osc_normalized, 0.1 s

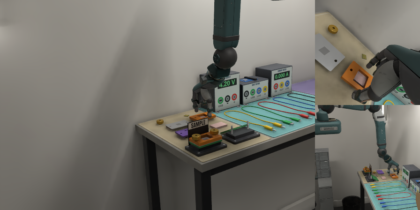R 582 -27 35, 0 0 -100, 100 -9 0, 41, tips 15 8 124, 15 85 125, 6 43 74. Camera -325 759 430, 80 -52 -29, -56 -82 -8

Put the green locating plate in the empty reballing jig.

[-0.102, 0.003, 0.013, 0.014, 0.046, -0.001, 0.13, 0.000, 0.000, 0.000, 0.000, 0.000, 0.000, 0.000, 0.000, 0.000]
